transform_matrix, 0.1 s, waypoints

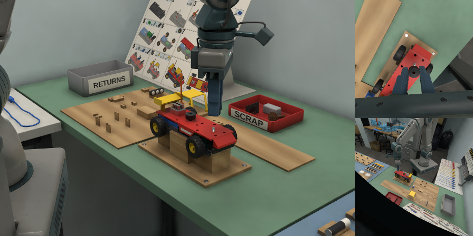R 106 -427 131, 0 1 -100, -94 35 1, 20. Base. Camera -752 -260 476, 92 -10 -39, -11 -99 -1
matrix: -0.348 -0.938 -0.003 0.106 -0.938 0.348 0.006 -0.427 -0.005 0.005 -1.000 0.131; gripper: 0.020
base: 0.000 0.000 0.000

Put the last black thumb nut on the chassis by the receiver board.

matrix: -0.357 -0.934 -0.003 0.105 -0.934 0.357 0.004 -0.425 -0.003 0.004 -1.000 0.105; gripper: 0.000
